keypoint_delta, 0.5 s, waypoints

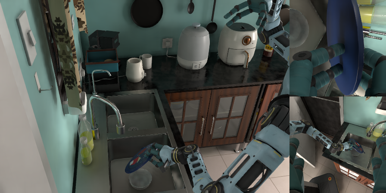R 361 305 921, -65 53 -54, -60 8 80, 112, tips 19 -66 131, 19 66 131, -19 66 131, -19 -66 131. L 29 874 801, -75 50 44, -45 -87 21, 0, tips 19 18 128, 19 3 123, -19 3 123, -19 17 129. Camera 1106, 0 57 82, 100 0 0

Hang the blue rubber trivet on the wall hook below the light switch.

R500500499500500499500499499 L504429414523476546527475557t500481490i500504500m500509497r500467477
